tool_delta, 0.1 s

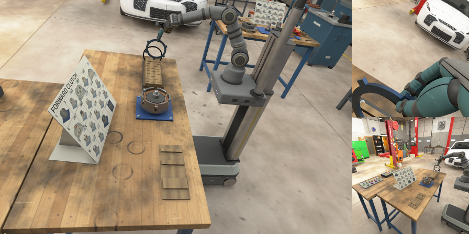R -16 590 1487, -31 95 4, -6 -7 100, 1, tips 13 32 105, 17 46 105, 3 45 104. Base. Camera 1660, 11 63 77, 99 -17 0

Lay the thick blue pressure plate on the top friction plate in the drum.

R520484476505478495499t501517493i500491496m501493496
